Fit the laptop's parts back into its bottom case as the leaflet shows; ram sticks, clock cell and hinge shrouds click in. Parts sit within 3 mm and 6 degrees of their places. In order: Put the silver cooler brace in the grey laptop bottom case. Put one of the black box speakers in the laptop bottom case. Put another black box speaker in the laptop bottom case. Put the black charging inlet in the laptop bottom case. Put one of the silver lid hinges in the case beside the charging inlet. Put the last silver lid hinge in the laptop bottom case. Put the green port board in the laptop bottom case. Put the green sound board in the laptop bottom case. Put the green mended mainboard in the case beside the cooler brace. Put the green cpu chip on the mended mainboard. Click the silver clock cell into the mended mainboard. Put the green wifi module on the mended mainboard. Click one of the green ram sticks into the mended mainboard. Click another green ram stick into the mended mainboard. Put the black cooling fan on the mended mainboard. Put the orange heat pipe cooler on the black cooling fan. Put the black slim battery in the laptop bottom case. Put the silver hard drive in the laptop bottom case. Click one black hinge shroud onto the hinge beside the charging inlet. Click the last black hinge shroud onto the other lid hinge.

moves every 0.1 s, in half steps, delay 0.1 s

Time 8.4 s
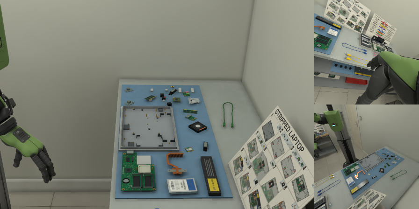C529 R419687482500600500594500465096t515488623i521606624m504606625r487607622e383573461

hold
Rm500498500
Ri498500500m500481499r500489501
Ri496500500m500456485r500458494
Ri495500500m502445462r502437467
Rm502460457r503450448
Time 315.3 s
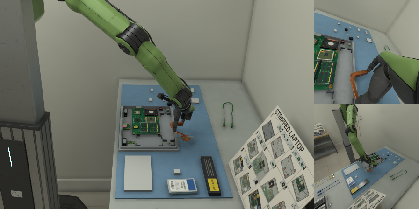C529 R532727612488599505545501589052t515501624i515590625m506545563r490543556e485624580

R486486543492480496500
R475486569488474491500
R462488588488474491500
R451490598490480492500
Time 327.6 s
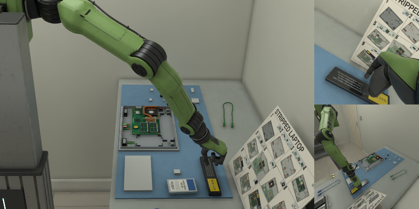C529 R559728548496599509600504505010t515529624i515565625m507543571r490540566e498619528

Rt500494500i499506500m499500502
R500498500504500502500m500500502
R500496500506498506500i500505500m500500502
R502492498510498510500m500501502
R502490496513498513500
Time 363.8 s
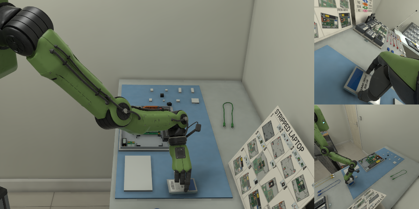C529 R533736529506600501510500401033t515514625i515580625m507543574r490540566e474658514

Ri501497500
Rt501510499i501490499m500500498r500501498
Rt501517498i502484498m500500497r500500497
Rt502518497i502482497m500500497r500500497
R498502498t501518497m500500497r500500497
R498496498498500500500m500500497r500500497
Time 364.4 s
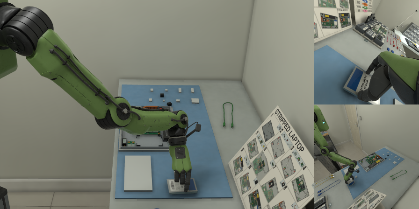C529 R533736529506600501510500401032t515514625i515580625m507544570r490540562e474658514

R498488498498500498500m500500497r500500497
R500478500498500496500
R498470500498500496500m500500497r500501497
R498468500496500496500
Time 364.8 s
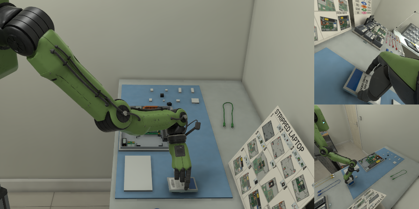C529 R533732529508600499510498401032t515514625i515580625m507544567r490541559e473659511

R500474500498500496500m500500497r500501498
R500486500
Rm500501498r500501499
hold
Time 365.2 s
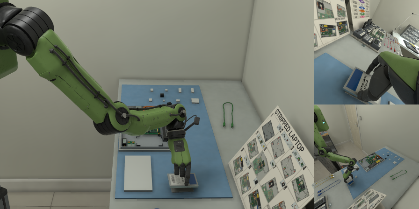C529 R533729529510600498510497401032t515514625i515580625m507544564r490542557e473659509

hold
B501500504
B503500516
B507500534
B510500551
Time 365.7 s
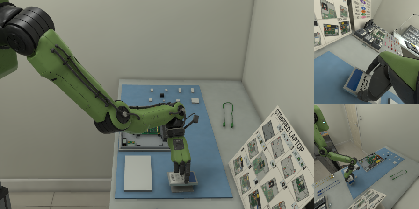C529 R533729537510600499515498401033t515514625i515580625m507545563r490542556e473659514

R498500506 B512501563
R498498506 B513501568
R498498502500498500500 B514501568
B513501563
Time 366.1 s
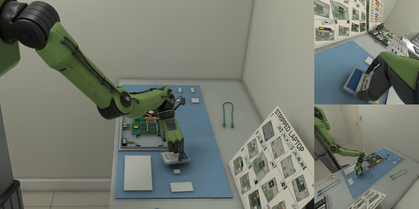C529 R527729568510600500531497405033t515514625i515580625m507545563r490542556e473659532

B510501553
B507500538
R500498496 B504500520
hold
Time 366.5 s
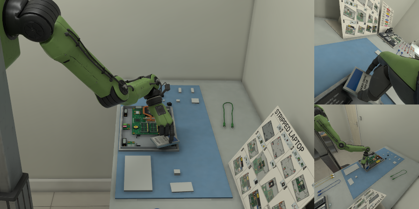C529 R518729592510600502545497411033t515514625i515580625m507545563r490542556e469659552

R502500496500502500500
hold
hold
hold
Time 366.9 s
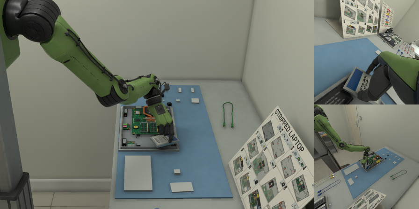C529 R518729592510600502544497410033t515514625i515580625m507545563r490542556e469659552

R492498508502508498500
R483496517504518498500
R471494527504528498500
R458492532502534498500
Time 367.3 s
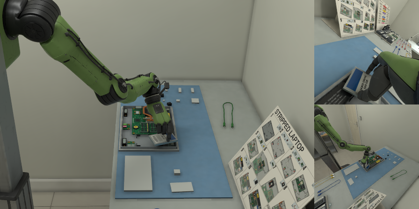C529 R515728595511599502533499406033t515514625i515580625m507545563r490542556e467658557

R448498532500536498500
R447504523498534498500
R455506514496526500500
R470506507496518500500
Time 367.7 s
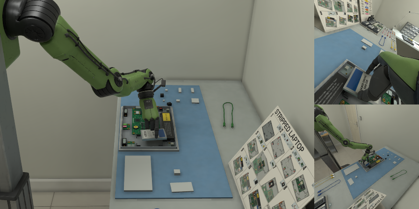C529 R505729600513599499510497401033t515514625i515580625m507545563r490542556e462657566

R484504501498510498500
R492502502500506498500
R498500500500502500500
hold
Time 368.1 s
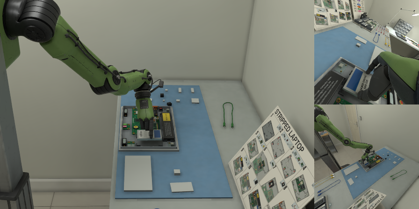C529 R503730600514599497505496400033t515514625i515580625m507545563r490542556e461657568

hold
R500508500
R500516498502500500500
R500520498502500500500
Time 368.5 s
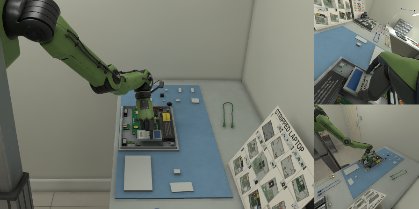C529 R503731600513599497505497400033t515514625i515580625m507545563r490542556e461656568

R500520500502500502500
R500518500502500502500
R500516500
R500514500502500500500
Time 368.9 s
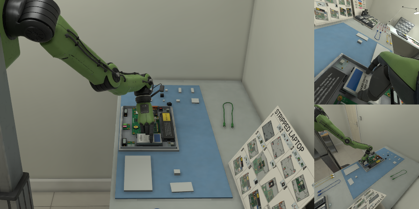C529 R503735599512599499505498400033t515514625i515580625m507545563r490542556e461655570

R500510500502500500500
hold
R500502500
hold
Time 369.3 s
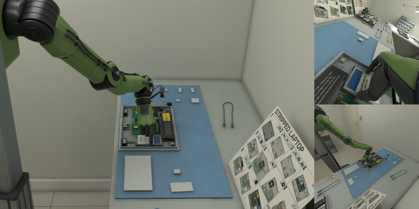C529 R503736600512599500505500400033t515515625i515580625m507545563r490542556e461655572

hold
R500500500500500500500
R500500500
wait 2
Rr500501499
Rt501514498i501485498m500500501r500500501
Rt500505499i500494499m500499506r500499505
Rt500498500i500501500m500498508r500496507
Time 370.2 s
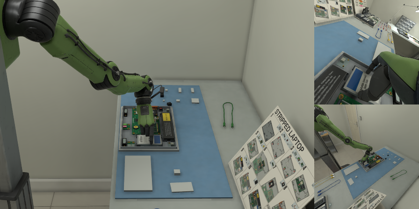C529 R503737600512599500505500400033t515515625i515580625m507544564r490543557e461655572

Rt500496500i500502500m500500506r500498507
Rt500495500i500503500m499500506r500499505
hold
Rt500496500i500501500m500500503
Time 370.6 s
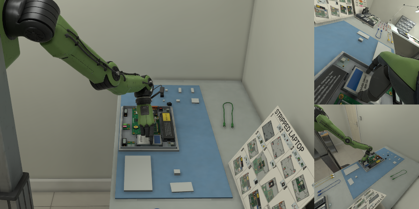C529 R503737600512599500505500400036t515512624i515582625m506543573r490540565e461655572

hold
R500496500
R498490498498500498500
R496480498498500496500t500501500
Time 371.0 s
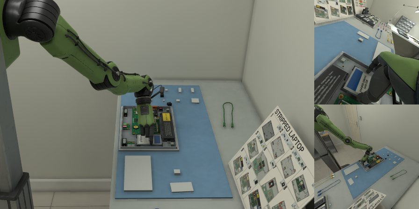C529 R503736600512599500505499400039t515509624i515583625m506543574r490540566e461655571

R494472498498500494500
R494478498t500502500
hold
hold
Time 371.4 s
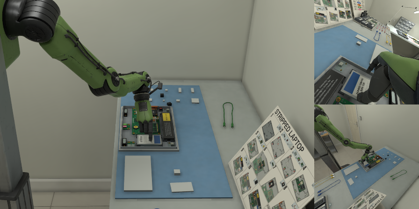C529 R502732599515599499505498400038t515511624i515583625m506543574r490540566e461658566

hold
hold
hold
Rt500498500i500502500
Rt500492501i500509501
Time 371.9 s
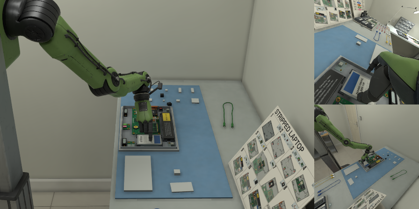C529 R502732599515599499505498400038t515511624i515583625m506543574r490540566e461658566

Rt500484500i500517500
Rt500481498i500519498
Rt500485498
hold
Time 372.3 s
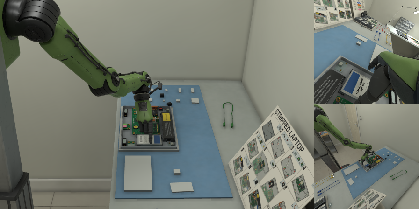C529 R502732599515599499505498400065t515493624i515602625m506543574r490540566e461658567

hold
hold
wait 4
B503500501
B511500502
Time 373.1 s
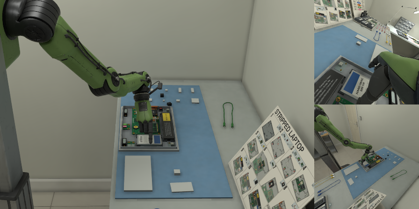C529 R502732599515599499505498400072t515488623i515605624m506543574r490540566e461658567

R500500502 B521500505
B532500508
B542501512
B551501514
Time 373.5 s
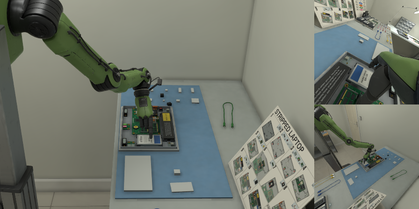C529 R502732611515599499506498400072t515488623i515605624m506543574r490540566e461658575

B558501514
B564501514
B567501515
B569501515
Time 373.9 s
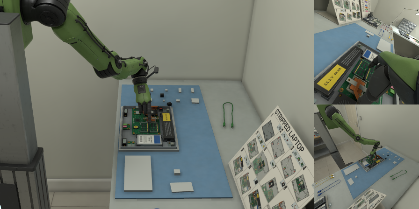C529 R499732641515599500510498401072t515488623i515605624m506543574r490540566e460658602

B569501515
B567501516
B564501515
B559501513
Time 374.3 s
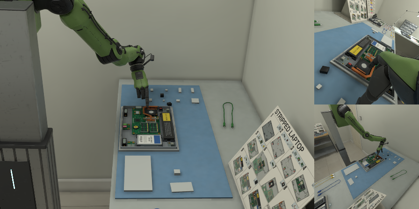C529 R495732680515599500515498401072t515488623i515605624m506543574r490540566e457658642

B552501511
B543501509
B534500507
B524500504
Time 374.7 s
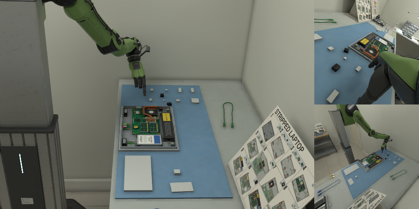C529 R491732701515599501518498402072t515488623i515605624m506543574r490540566e455658660

B513500503
hold
hold
hold
